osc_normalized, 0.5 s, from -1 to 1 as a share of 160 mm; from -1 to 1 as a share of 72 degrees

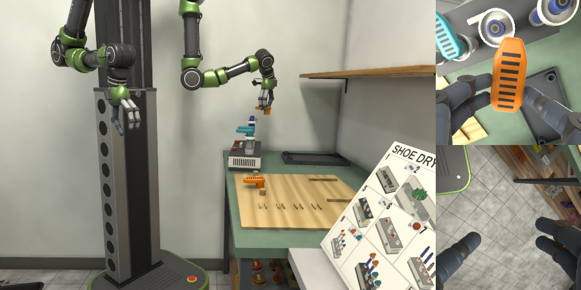R 199 -219 239, 37 0 -93, 93 0 37, 60, tips 0 -39 145, 12 38 146, -12 38 146. L 295 514 275, -3 -3 -100, -9 100 -3, 29, tips 0 22 145, 12 -24 146, -12 -25 146. Base. Camera 1068 -802 396, -62 76 -21, 77 64 1

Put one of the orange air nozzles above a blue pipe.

[-0.002, 0.001, 0.001, 0.000, 0.000, 0.000, 0.05, 0.000, 0.000, 0.000, 0.000, 0.000, 0.000, 0.000, 0.000, 0.000, -0.516, 0.194, 0.029, 0.012, 0.011, 0.262, 0.77, 0.000, 0.000, 0.000, 0.000, 0.000, 0.000, 0.000, 0.007, 0.000, 0.000, 0.000, 0.000]
